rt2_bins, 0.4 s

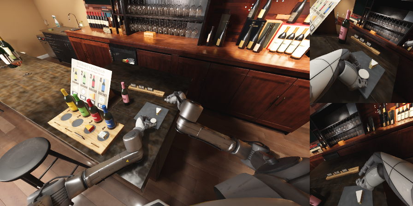R 604 -267 171, 67 47 -57, 56 -83 -1, 3, tips 16 36 134, 17 65 136, 7 47 80, -11 44 71. L 573 -157 29, 22 -81 -55, -97 -26 0, 19, tips 14 -26 134, 16 -75 136, 7 -47 80, -11 -44 71. Base. Head -18 44. Camera 133 -28 634, 68 -23 -69, -31 -95 0

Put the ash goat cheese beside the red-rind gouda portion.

0 128 128 128 128 128 128 246 128 128 128 128 128 128 128 128 128 128 128 128 128 128 150 128 128 128 218 128 127 127 128 128 128 129 128 127 128 128 128 128 128 128 128 128
